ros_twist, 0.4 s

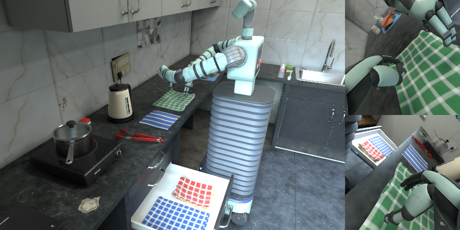R 386 -54 887, -1 0 -100, 7 100 0, 65, tips 13 0 104, 18 78 106, 3 78 105. L 511 9 905, -1 0 -100, -8 100 0, 0, tips 27 -65 79, 24 -92 102, 5 -34 53. Base. Camera -236 1621 1597, 37 -82 -45, -91 -42 2

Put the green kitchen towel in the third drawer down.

right_twist: {linear: {x: 0.001, y: 0.026, z: -0.006}, angular: {x: 0.00, y: -0.01, z: 0.15}}
right_gripper: {position: 0.066}
right_thumb: {thumb_x: 0.000, thumb_y: 0.000, thumb_z: 0.000}
right_index: {index_x: 0.000, index_y: 0.000, index_z: 0.000}
right_middle: {middle_x: 0.000, middle_y: 0.000, middle_z: 0.000}
left_twist: {linear: {x: 0.044, y: -0.040, z: 0.003}, angular: {x: 0.00, y: 0.00, z: -0.19}}
left_gripper: {position: 0.000}
left_thumb: {thumb_x: 0.000, thumb_y: 0.000, thumb_z: 0.000}
left_index: {index_x: 0.000, index_y: 0.000, index_z: 0.000}
left_middle: {middle_x: 0.000, middle_y: 0.000, middle_z: 0.000}
cmd_vel: {linear: {x: 0.000, y: 0.000}, angular: {z: 0.000}}
